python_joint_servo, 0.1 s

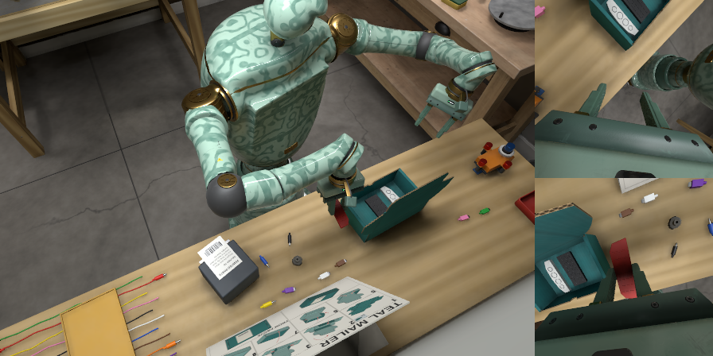R joints 113 28 -100 113 122 -101 135, 450 -92 123, 15 -6 -99, -32 -95 1, 29. L joints 66 59 -37 108 151 -136 28, 440 292 161, -6 -35 -94, -93 -32 18, 60. Torso joints 300. Base. Camera 714 -529 1027, -43 33 -84, 63 78 -2
right.servo_j([1.968, 0.482, -1.751, 1.974, 2.135, -1.771, 2.356])
right.gripper.move(0.029)
left.servo_j([1.157, 1.034, -0.638, 1.879, 2.636, -2.376, 0.482])
left.gripper.move(0.060)
torso.move(0.300)
base.move(0.000, 0.000, 0.000)

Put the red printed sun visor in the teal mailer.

right.servo_j([1.907, 0.331, -1.697, 1.825, 2.110, -1.780, 2.242])
right.gripper.move(0.019)
left.servo_j([1.163, 1.036, -0.640, 1.879, 2.642, -2.377, 0.485])
torso.move(0.299)
